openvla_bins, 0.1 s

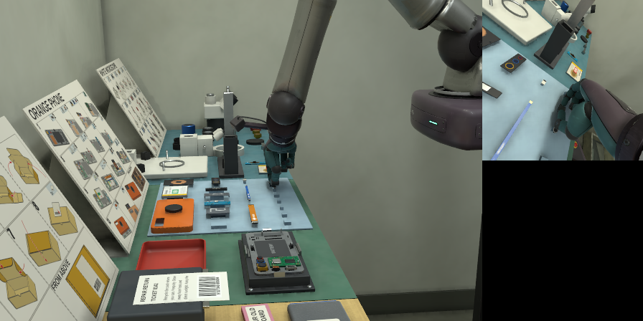R 76 58 1345, 2 97 26, -6 -26 96, 3, tips 17 33 106, 19 57 108, 6 44 71, -10 41 64, -21 40 58. Base. Camera 406, -2 -97 -25

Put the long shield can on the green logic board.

128 126 128 128 128 128 3 128 128 128 128 128 128 128 128 128 128 128 128 128 128 128 128 128 128
